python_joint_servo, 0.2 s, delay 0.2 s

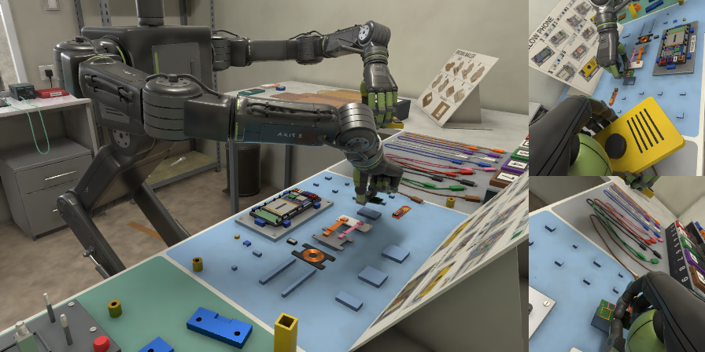R joints 84 14 -90 49 119 -57 -55, 613 -6 33, 1 7 -100, 20 98 7, 0, tips 18 38 106, 20 54 108, 7 45 63, -10 43 56, -22 42 51. L joints 89 56 -78 90 106 -68 -25, 526 230 144, -3 -2 -100, -53 85 0, 67, tips 15 -7 124, 21 -90 125, 4 -90 125, -13 -90 121, -27 -85 109. Torso joints 326. Base. Camera 784 -699 388, -48 78 -40, 85 52 1
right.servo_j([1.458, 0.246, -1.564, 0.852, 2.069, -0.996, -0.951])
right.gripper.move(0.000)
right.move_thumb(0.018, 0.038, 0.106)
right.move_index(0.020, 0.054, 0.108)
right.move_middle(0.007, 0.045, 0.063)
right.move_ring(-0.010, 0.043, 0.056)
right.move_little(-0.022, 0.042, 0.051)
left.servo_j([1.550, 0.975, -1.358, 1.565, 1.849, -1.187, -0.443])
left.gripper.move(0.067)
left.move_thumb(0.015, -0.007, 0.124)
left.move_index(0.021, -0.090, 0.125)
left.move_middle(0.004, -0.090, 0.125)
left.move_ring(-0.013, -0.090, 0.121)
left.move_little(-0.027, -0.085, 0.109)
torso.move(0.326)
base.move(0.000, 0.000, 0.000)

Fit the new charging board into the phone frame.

right.servo_j([1.527, 0.544, -1.641, 1.300, 2.045, -0.945, -0.749])
right.gripper.move(0.001)
right.move_thumb(0.018, 0.045, 0.103)
right.move_index(0.020, 0.048, 0.104)
right.move_ring(-0.010, 0.043, 0.055)
left.servo_j([1.543, 0.977, -1.360, 1.567, 1.847, -1.178, -0.447])
left.gripper.move(0.052)
left.move_thumb(0.019, -0.068, 0.100)
left.move_index(0.021, -0.052, 0.119)
left.move_middle(0.005, -0.069, 0.121)
left.move_ring(-0.013, -0.080, 0.121)
torso.move(0.330)
